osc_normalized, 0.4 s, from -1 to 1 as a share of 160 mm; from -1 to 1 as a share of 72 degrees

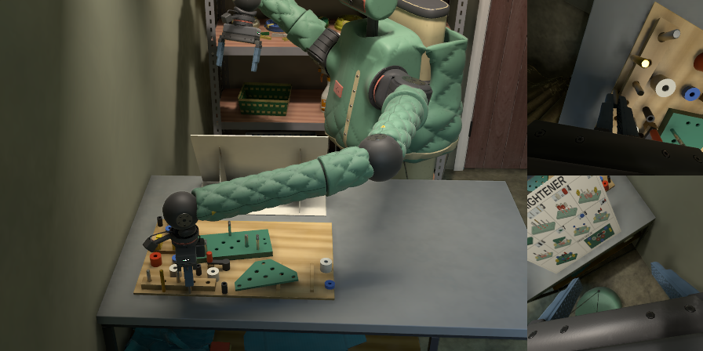R 549 -21 329, 33 27 -90, 64 -77 0, 110. L 950 554 52, 0 0 -100, -32 -95 0, 8. Base. Camera 1322 1781 1140, -36 -77 -53, -90 44 -2

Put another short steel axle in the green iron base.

[0.001, 0.002, -0.001, 0.000, 0.000, 0.000, -1.00, 0.003, 0.000, 0.189, 0.000, 0.000, 0.000, 1.00, 0.000, 0.000, 0.000]
